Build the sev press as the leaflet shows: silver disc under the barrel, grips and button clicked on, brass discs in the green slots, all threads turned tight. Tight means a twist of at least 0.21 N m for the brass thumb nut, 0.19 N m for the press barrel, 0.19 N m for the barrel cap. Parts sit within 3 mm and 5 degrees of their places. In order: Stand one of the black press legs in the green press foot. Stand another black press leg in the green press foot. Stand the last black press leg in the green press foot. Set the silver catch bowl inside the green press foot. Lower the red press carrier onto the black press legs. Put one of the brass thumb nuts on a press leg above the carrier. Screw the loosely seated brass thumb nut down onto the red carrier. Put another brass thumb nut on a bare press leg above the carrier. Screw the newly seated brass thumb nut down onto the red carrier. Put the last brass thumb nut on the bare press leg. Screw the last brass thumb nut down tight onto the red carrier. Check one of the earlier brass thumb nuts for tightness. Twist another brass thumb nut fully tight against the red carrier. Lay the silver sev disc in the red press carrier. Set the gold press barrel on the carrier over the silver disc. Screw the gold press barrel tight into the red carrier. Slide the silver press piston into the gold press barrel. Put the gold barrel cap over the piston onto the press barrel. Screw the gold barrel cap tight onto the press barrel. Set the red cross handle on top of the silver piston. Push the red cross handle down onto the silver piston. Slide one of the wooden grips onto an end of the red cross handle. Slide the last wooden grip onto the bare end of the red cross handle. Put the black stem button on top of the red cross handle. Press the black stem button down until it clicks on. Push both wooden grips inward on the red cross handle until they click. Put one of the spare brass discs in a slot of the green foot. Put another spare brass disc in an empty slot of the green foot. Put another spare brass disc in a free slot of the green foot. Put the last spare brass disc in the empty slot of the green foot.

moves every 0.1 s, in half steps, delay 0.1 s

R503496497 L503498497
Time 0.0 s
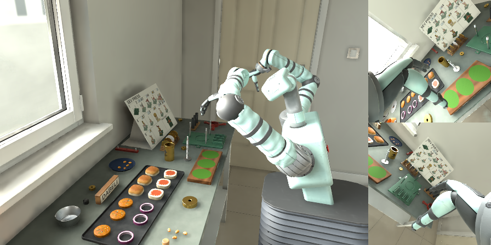C521 R591606645500600500406500533081t513490603i518589604m503590605e677597651 L537614566500600500595500467081t513510603i518411604m503410605e542579485

R495504506t500506501i500494501m500494500
R481514520500502500500t500511501i500489501m500488500
R464526538500504500500t500511501i500487501m500488500 L500496497
R451538552501504501500t500512500i500489500m500488500
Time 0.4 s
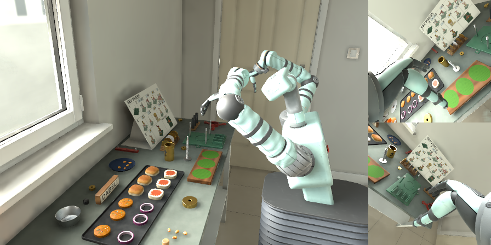C521 R586609650500600499406500534067t513499605i518578606m503579605e674598653 L537613566500600500594500467081t513510603i518411604m503410605e542579485

R442546561501504501500t500511500i500489500m500488500
R438548565501506501500t500512500i500490500m500488500
R437548567503506500500t500512500i500489500m500489500
R437548567503506500500t500510499i500495499m500497499
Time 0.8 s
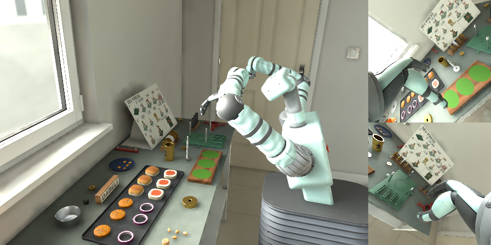C521 R573620665500600500407501538040t513513605i518565606m503565605e665601660 L537613566500600500594500467081t513510603i518411604m503410605e542579485

R437548567501506501500t500499500i500498500m500498500
R437548567501506501500t500502500i500498500m500498500
R437548567501506501500t501511498i500491498m500495499
R437550567501506501500t502527492i499482495m500491497
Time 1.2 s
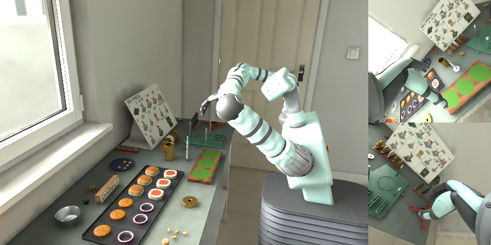C521 R561630679501600499409501541034t513516605i518562605m503563605e655605665 L537613566500600500594500467081t513510603i518411604m503410605e542579485

R437550567501506501500t500504500i500497500m500498500
R437548567504506501500t499491502i500507502m500502501
R437548567504506501500m500504502e423544512
R437548567501506501500e418540505
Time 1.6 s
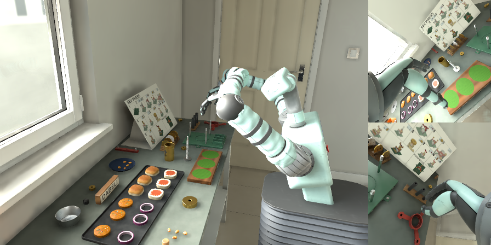C521 R545643696501600499411501545026t513521604i517559605m503560605e636617671 L537613566500600500594500467081t513510603i518411604m503410605e542579485

R437546567501506501500
R437546567503506503500
R438544563503506503500
R444542560
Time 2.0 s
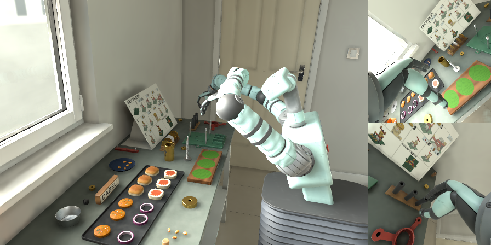C521 R531654711500600499413501549030t512518604i517561605m503561605e617625669 L537613566500600500594500467081t513510603i518411604m503410605e542579485

R457532545503504500500
R472520526
R486508512504502501500
hold
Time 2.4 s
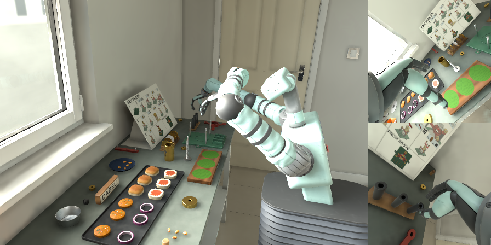C521 R524660719500600499414501550030t512518604i517561605m503561605e602627664 L536614566500600500594500467081t513510603i518411604m503410605e542579485

hold
hold
hold
hold
R504494496
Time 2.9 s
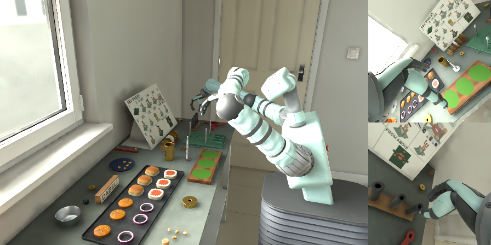C521 R524660719500600500414500550030t512518604i517561605m503561605e602627664 L537614566500600500594500467081t513510603i518411604m503410605e542579485

R507492493
R505492491
R504494493
hold
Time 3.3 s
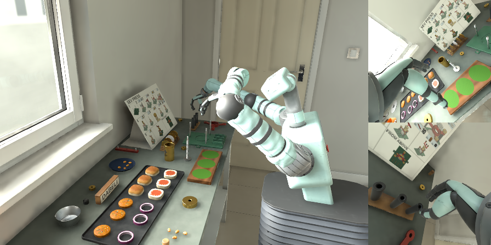C521 R524659719500600500414500550030t512518604i517561605m503561605e603627664 L537613566500600500594500467081t513510603i518411604m503410605e542579485

hold
R504510496
R505526494
R505538494
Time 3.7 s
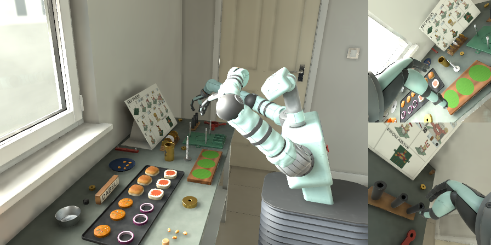C521 R525662718500600500414500550030t512518604i517561605m503561605e604629665 L537613566500600500594500467081t513510603i518411604m503410605e542579485

R504544496
R503534497
R503520497
R503508494
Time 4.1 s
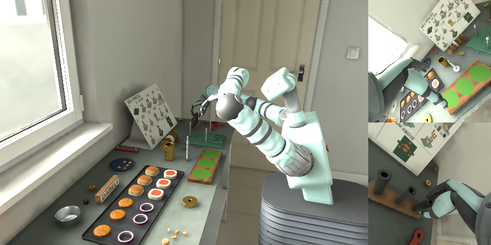C521 R525670719500600500414500551030t512518604i517561605m503561605e606632666 L537613566500600500594500467081t513510603i518411604m503410605e542579485

hold
hold
Rt500503500i500497500m500497500
Rt500506500i500495500m500495500
Ri500495500m500495500
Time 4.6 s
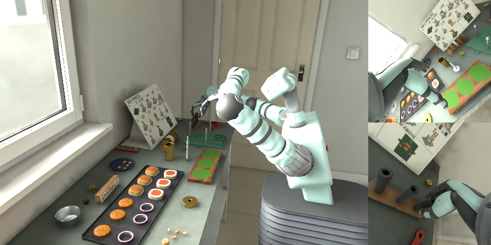C521 R525671718500600500414500550027t512519604i517559605m503560605e606633666 L537613566500600500594500467081t513510603i518411604m503410605e542579485

Rt500505500i500495500m500495500
Rt500504500i500495500m500495500
Rt500504500i500495500m500495500
Rt501500500m500495500
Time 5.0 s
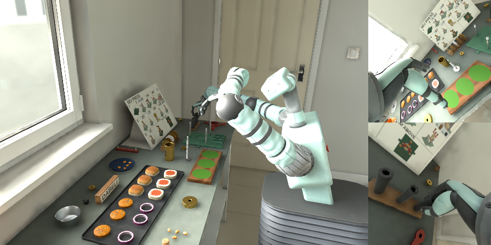C521 R525671718500600500414500550016t512525605i517553606m503553605e606633666 L537613566500600500594500467081t513510603i518411604m503410605e542579485

Rt500499500i500500499m500494500
Rt500505499i500497499m500499499
Rt500511497i500495499m500500499
Rt501512497i500494499
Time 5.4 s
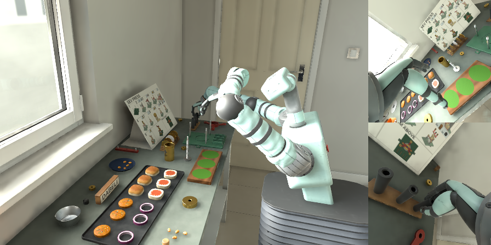C521 R525671718500600500414500550014t513524605i518552605m503551606e606633666 L537613566500600500594500467081t513510603i518411604m503410605e542579485

Ri500494498m500498498
Ri500493498m500496499
Rm500496499
Ri499493498
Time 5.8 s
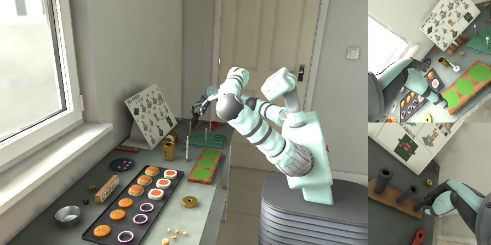C521 R525671718500600500414500550013t513526604i518551605m503551605e606633666 L537613566500600500594500467081t513510603i518411604m503410605e542579485

R503492497
R503476497t501510497
R503458494
R507440484i500492497
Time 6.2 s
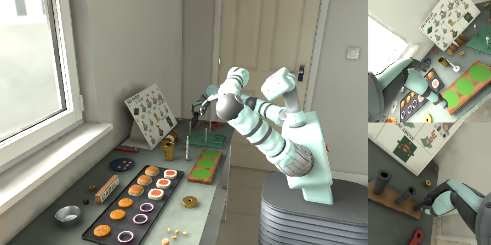C521 R525668718500600500414500550012t513526604i518551606m503551606e606632666 L537614566500600500594500467081t513510603i518411604m503410605e542579485

R512428470
R520428447t501511497
R526436426t501512496i499492497m501496498e554470518
R532452414e556470517
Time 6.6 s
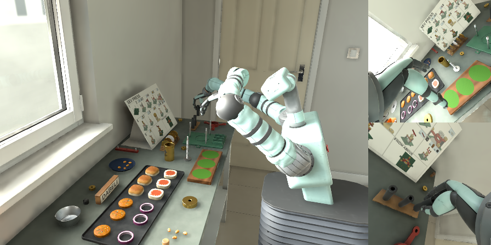C521 R527654710500600501414500551012t512526604i519551605m503551605e612627668 L537613566500600500594500467081t513510603i518411604m503410605e542579485

R534466406e554476513
R534474403e548478507
R534476403
R535476401
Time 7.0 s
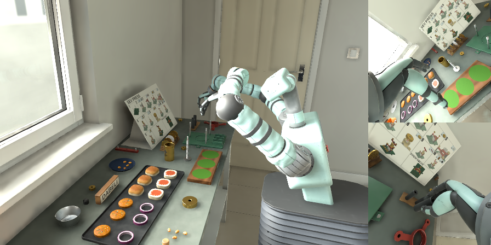C521 R534647690500600501414499551012t512526604i518551605m504551605e626621671 L536613566500600500595500467081t513510603i518411604m503410605e542579485

R535480401
R530478410
R526482423
R518486443
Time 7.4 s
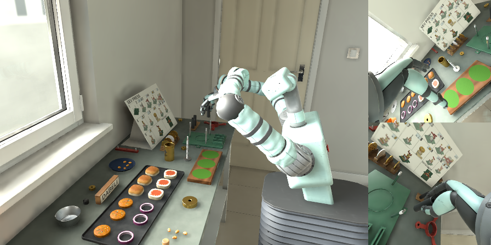C521 R541643669499600501414499551012t512526604i518551605m504551605e634615670 L537613566500600500594500467081t513510603i518411604m503410605e542579485

R512490464
R508494483
R504496493499500499500
hold
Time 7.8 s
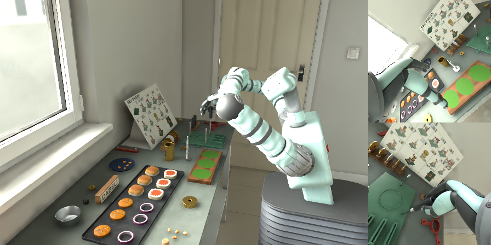C521 R543642664500600500414500551012t512526604i518551605m504551605e634614670 L537613566500600500594500467081t513510603i518411604m503410605e542579485

hold
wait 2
R500496497
R499496499
hold
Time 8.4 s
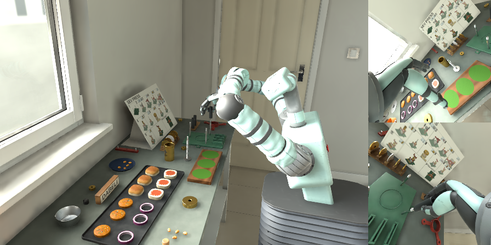C521 R542642664500600500414500551012t512526604i518551605m504551605e634614670 L537613566500600500594500467081t513510603i518411604m503410605e542579485

Rt502512496i499491497
hold
hold
R504506498502500504500
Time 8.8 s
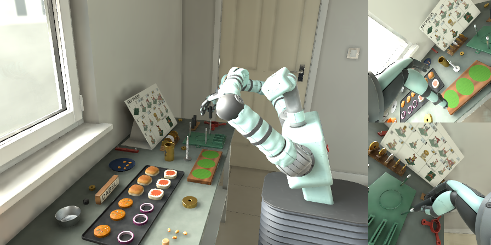C521 R542642664500600500414500551012t513526604i518551605m504551605e634614670 L537613566500600500594500467081t513510603i518411604m503410605e542579485

R507516498502500507500
R507518498
R503516497
R500526497
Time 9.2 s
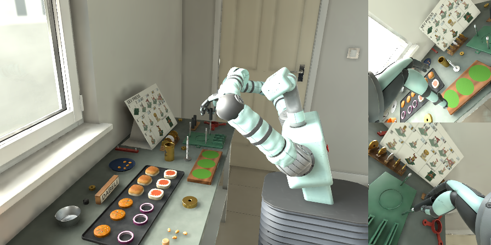C521 R543646665497600501414497551012t513526604i518551605m504551605e637615670 L537613566500600500594500467081t513510603i518411604m503410605e542579485

R500540497
R503554497
R503560497501500501500
R503562497
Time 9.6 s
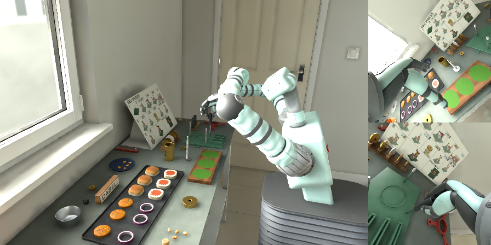C521 R543657664497600501414497551012t513526604i518551605m504551605e637617671 L537613566500600500594500467081t513510603i518411604m503410605e542579485

R503560497
R501544499
R500526497
R501510496
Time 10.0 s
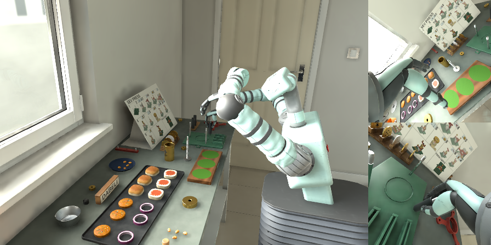C521 R543669665497600501414497551012t513526604i518551605m504551605e637620671 L537613566500600500594500467081t513510603i518411604m503410605e542579485

R503500497
hold
hold
Rt502509498i499493498m500498499
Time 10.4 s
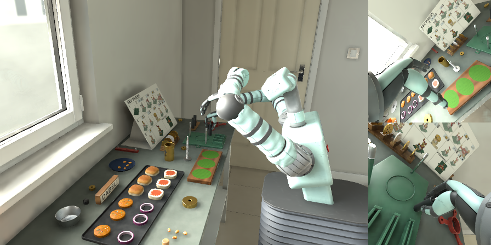C521 R543670664497600501414497551012t513526604i518551605m504551605e637620671 L537613566500600500594500467081t513510603i518411604m503410605e542579485

Rt501503499i500498499m500499499
Rt500499500i500501500m500501500
Rt500499500i500501500m500501500
Rt500498500i500502500m500502500
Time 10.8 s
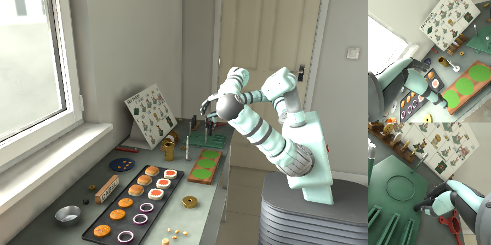C521 R543670664497600501414497551015t513525604i518552605m504552605e637620671 L537613566500600500594500467081t513510603i518411604m503410605e542579485

Rt500498500i500502500m500503500
Rt500494500i500506500m500507500
Rt500496500i500506500
hold
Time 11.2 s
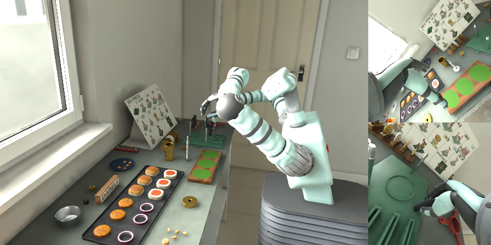C521 R543670664497600501414497551023t513521604i518556605m504557605e637620671 L537613566500600500594500467081t513510603i518411604m503410605e542579485

Rt500499500
hold
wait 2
R501480499
R501458499t500498500i500501500m500502500
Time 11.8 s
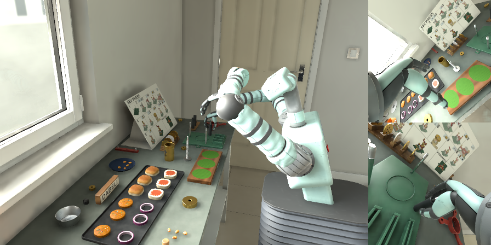C521 R543670664497600501414497551028t513519604i518560605m504559605e637620671 L537613566500600500594500467081t513510603i518411604m503410605e542579485

R500438497
R500430500
R495440511500496500500
R485456527500490500500
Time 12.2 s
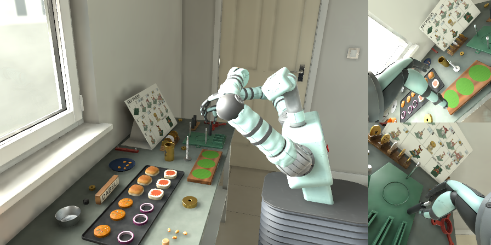C521 R543657665497600501414497550031t513518604i518560605m503561605e637617671 L537613566500600500594500467081t513510603i518411604m503410605e542579485

R473480552500480497500 L501498499
R464498570500474497500
R457506580500470500500
R456510585501468501500e449530499
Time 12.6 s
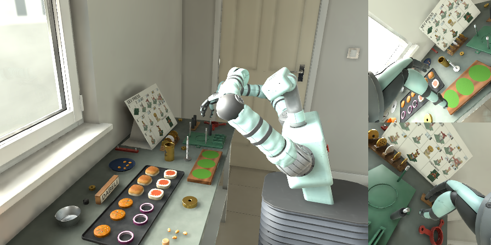C521 R536654678499600500407499536031t513518604i518561605m503561605e631621671 L537614566500600500594500467081t513510603i518411604m503410605e542579485

R457514586503470500500
R456512585503470500500
R460512578501472499500
R465512566501476499500
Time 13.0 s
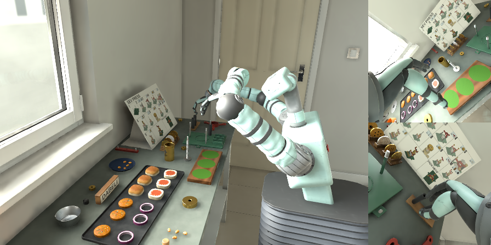C521 R526657697499600499401499513031t513518604i518561605m503561605e614628669 L537614566500600500594500467081t513510603i518411604m503410605e542579485

R476508546503484500500
R487504523503490500500
R496498507
hold
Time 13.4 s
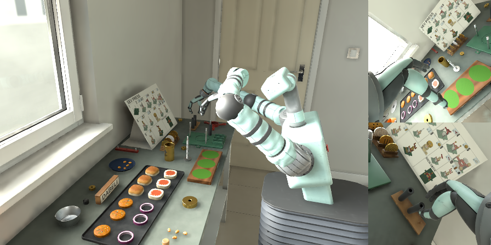C521 R522659706500600499400500502031t513518604i518561605m503561605e601628663 L536614566500600500594500467081t513510603i518411604m503410605e542579485

R504496496503500500500
hold
hold
hold
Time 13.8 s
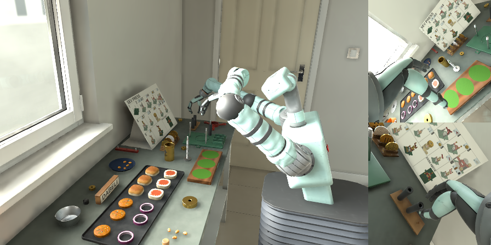C521 R522659707500600500400500501031t513518604i518561605m503561605e600627663 L537614566500600500594500467081t513510603i518411604m503410605e542579485

hold
hold
R505496494
hold
hold
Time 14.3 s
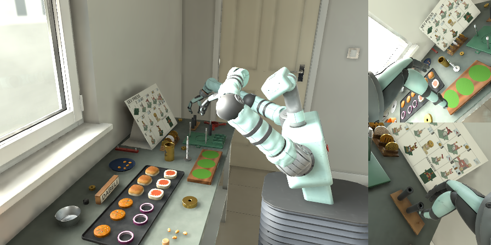C521 R522659706500600500400500501031t513518604i518561605m503561605e601628663 L537614566500600500594500467081t513510603i518411604m503410605e542579485

hold
R504510496
R503526494
R503538494
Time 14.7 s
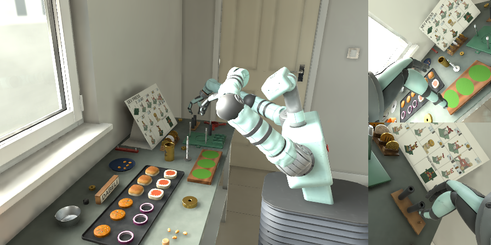C521 R522663706500600500400500501031t513518604i518561605m503561605e602629664 L537614566500600500594500467081t513510603i518411604m503410605e542579485

R504542496
R504532496
R503518494
R503506494
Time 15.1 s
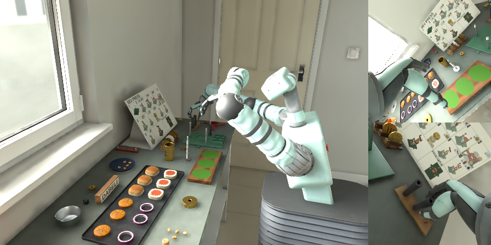C521 R522670706500600500400500501031t513518604i518561605m503561605e603633664 L537614566500600500594500467081t513510603i518411604m503410605e542579485

hold
R503496497
Rt500503500i499497500m500497500
Rt500505500i499495500m500495500
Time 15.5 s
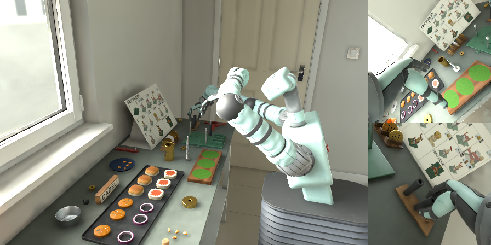C521 R522671706500600500400500501030t513518604i518560605m503561605e603634664 L537614566500600500594500467081t513510603i518411604m503410605e542579485

Ri500495500m500495500
Rt500504500i500495500m500495500
Rt500504500i500495500m500495500
Ri500495500m500495500
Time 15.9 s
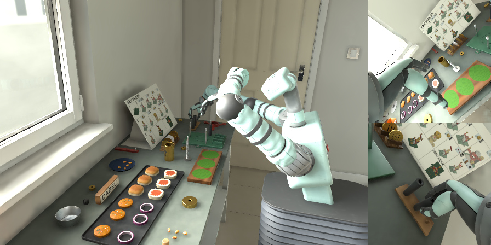C521 R522671706500600500400500501019t513523604i518554605m504555605e603634664 L537614566500600500594500467081t513510603i518411604m503410605e542579485

Rt500503500i500494500m500495500
Rt500499500i500499500m500495500
Rm500495500
Rm500494500
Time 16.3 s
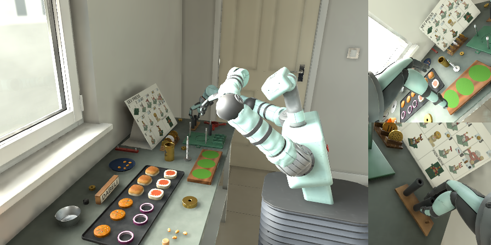C521 R522671706500600500400500501015t513523605i518552606m504550606e603634664 L537614566500600500594500467081t513510603i518411604m503410605e542579485

Rt500505499i500495499m500499499
Rt501510498i500493498
hold
Rt501510498i499494498m500498499
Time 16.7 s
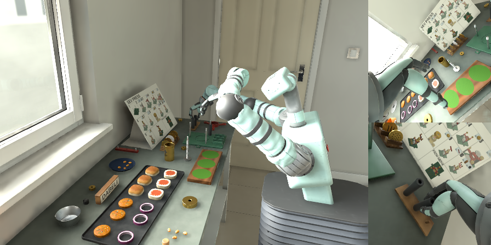C521 R522671706500600500400500501013t513524604i518551606m503549605e603634664 L537614566500600500594500467081t513510603i518411604m503410605e542579485

Ri499493498
hold
hold
R504476496
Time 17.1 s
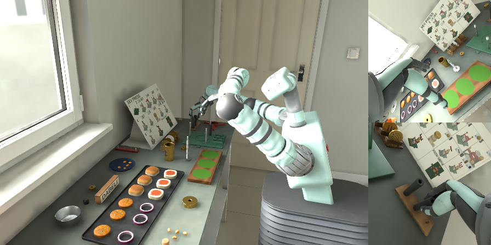C521 R522671706500600500400500501012t513525605i518551606m503549605e603634664 L537614566500600500594500467081t513510603i518411604m503410605e542579485

R504452493
R506428479500502500500
R509414462
R513416446500504500500
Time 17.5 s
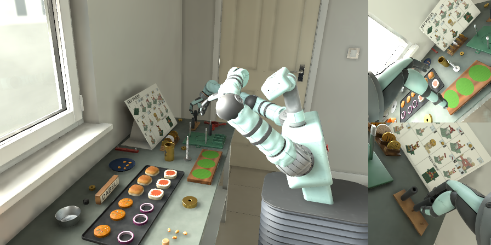C521 R522657703500600500400500502012t513525605i518551606m503549605e606628666 L537614566500600500594500467081t513510603i518411604m503410605e542579485

R515432429500508500500t501511497i500491497m500497499e544472517
R517454415500510500500t501512497i500490497e550476517
R518474405497510500500t501512496m500497498e546482513
R521484396497510500500
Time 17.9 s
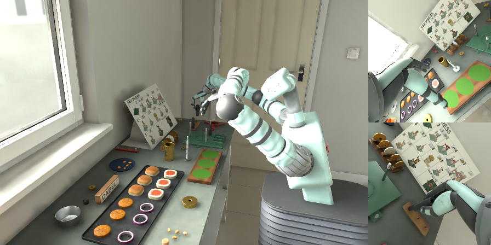C521 R525648688500600501400500508012t512525605i518550606m503548605e615624669 L537614566500600500594500467081t513510603i518411604m503410605e542579485

R522486392499510499500
R522486389499510499500
R521486388497510500500
R519486389497510500500
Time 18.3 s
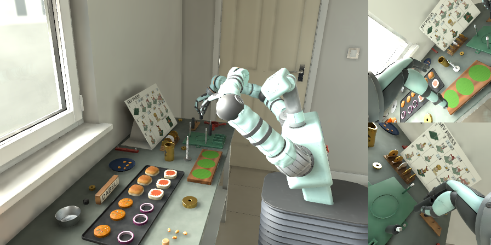C521 R530645662500600501402500517012t512525604i519550606m503548605e624618670 L537613566500600500594500467081t513510603i518411604m503410605e542579485

R521486390499510499500
R520486398500510500500
R517488406499508501500
R512490432499506499500
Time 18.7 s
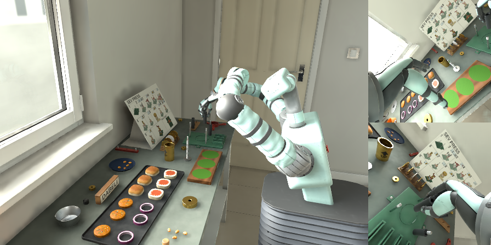C521 R534643640500600501403499525012t512525604i519550606m503548605e621616669 L537614566500600500594500467081t513510603i518411604m503410605e542579485

R509492459499504499500
R505496480
Rt502510498m501498500
Rt502508498i499492497
